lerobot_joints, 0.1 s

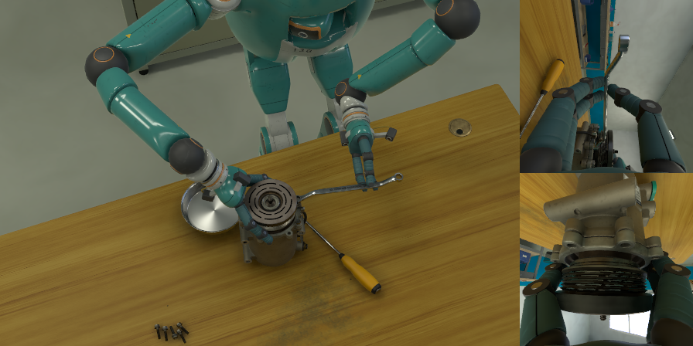R joints 83 87 -52 93 -58 55 40, 600 -263 154, 32 62 -71, -91 40 -7, 109, tips 0 -66 147, 12 60 149, -12 59 150. L joints 133 29 -119 112 8 -93 -45, 605 -43 175, 99 -16 -5, 5 0 100, 0, tips 0 9 145, 12 -8 147, -12 -8 146. Torso joints 373. Camera 1522 -479 1729, -54 12 -83, 28 96 -4
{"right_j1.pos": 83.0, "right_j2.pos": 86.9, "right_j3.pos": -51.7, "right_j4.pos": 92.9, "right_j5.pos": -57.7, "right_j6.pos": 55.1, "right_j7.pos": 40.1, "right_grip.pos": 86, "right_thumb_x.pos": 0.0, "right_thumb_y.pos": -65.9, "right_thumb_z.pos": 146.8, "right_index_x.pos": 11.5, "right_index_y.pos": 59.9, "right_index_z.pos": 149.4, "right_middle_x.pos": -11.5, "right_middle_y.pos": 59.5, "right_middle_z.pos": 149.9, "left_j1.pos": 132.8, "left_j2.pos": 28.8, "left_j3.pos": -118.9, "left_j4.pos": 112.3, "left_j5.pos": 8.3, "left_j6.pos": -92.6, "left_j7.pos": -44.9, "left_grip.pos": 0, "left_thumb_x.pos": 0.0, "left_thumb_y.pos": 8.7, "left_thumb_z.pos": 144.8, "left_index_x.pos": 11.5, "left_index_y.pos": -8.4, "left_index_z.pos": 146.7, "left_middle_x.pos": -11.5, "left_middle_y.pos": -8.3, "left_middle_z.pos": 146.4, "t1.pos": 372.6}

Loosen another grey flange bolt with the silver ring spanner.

{"right_j1.pos": 83.6, "right_j2.pos": 86.6, "right_j3.pos": -52.2, "right_j4.pos": 93.2, "right_j5.pos": -58.8, "right_j6.pos": 55.3, "right_j7.pos": 41.3, "right_grip.pos": 74, "right_thumb_x.pos": 0.0, "right_thumb_y.pos": -39.4, "right_thumb_z.pos": 150.1, "right_index_x.pos": 11.5, "right_index_y.pos": 42.9, "right_index_z.pos": 151.4, "right_middle_x.pos": -11.5, "right_middle_y.pos": 26.3, "right_middle_z.pos": 151.4, "left_j1.pos": 131.7, "left_j2.pos": 24.4, "left_j3.pos": -115.0, "left_j4.pos": 111.6, "left_j5.pos": 15.5, "left_j6.pos": -102.2, "left_j7.pos": -46.2, "left_grip.pos": 0, "left_thumb_x.pos": 0.0, "left_thumb_y.pos": -16.6, "left_thumb_z.pos": 130.2, "left_index_x.pos": 11.5, "left_index_y.pos": 13.3, "left_index_z.pos": 135.8, "left_middle_x.pos": -11.5, "left_middle_y.pos": 12.6, "left_middle_z.pos": 135.4, "t1.pos": 372.4}
